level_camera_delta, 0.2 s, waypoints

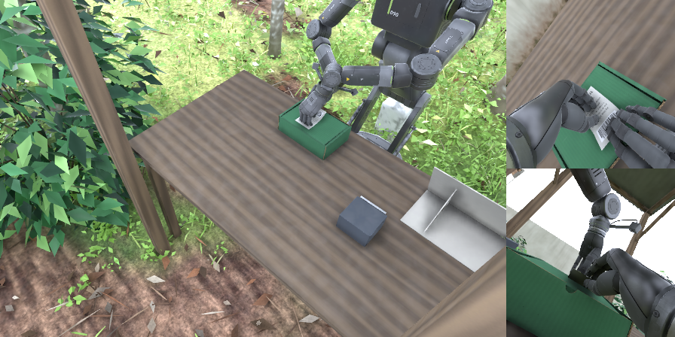R 264 993 1144, -49 43 -76, -24 -90 -35, 0, tips 15 41 125, 21 54 125, 4 52 125, -13 50 122, -28 50 109. L 230 1000 1098, 22 96 19, 89 -28 37, 13, tips 15 -32 125, 21 -60 125, 4 -61 124, -12 -62 122, -27 -64 109. Base. Camera 1898, -1 77 64, 100 1 0

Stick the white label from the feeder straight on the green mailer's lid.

R500500500t500506498i500497499m500498499r500499500l500500500 L502507500500500499502t500500500i499496501m500498502r500500500l500500500 B500500500
